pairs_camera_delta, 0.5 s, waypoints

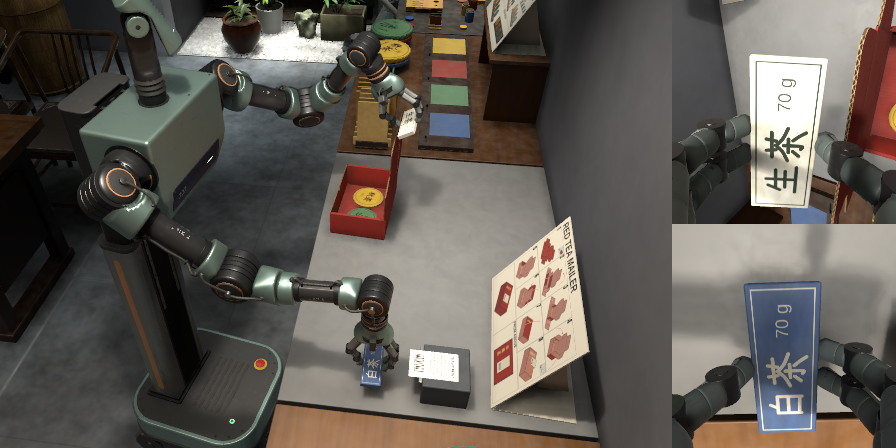R 87 329 1423, 1 75 66, 99 7 -9, 43, tips 0 -29 145, 12 31 146, -12 30 146. L 197 -287 1636, 54 67 50, -81 25 53, 43, tips 0 30 145, 12 -30 146, -12 -30 146. Base. Camera 2054, -1 -75 -67

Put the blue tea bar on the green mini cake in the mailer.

R: position x=+0 y=+0 z=+0 grip=-15 thumb thumb_x=+0 thumb_y=+13 thumb_z=-3 index index_x=+0 index_y=-10 index_z=-2 middle middle_x=+0 middle_y=-12 middle_z=-3 | L: position x=-70 y=-22 z=+58 rotation rx=+27.1 ry=+16.1 rz=+23.5 grip=-15 thumb thumb_x=+0 thumb_y=-15 thumb_z=-4 index index_x=+0 index_y=+12 index_z=-3 middle middle_x=+0 middle_y=+11 middle_z=-2 | base forward=+0 left=+0 turn_left=+0.0
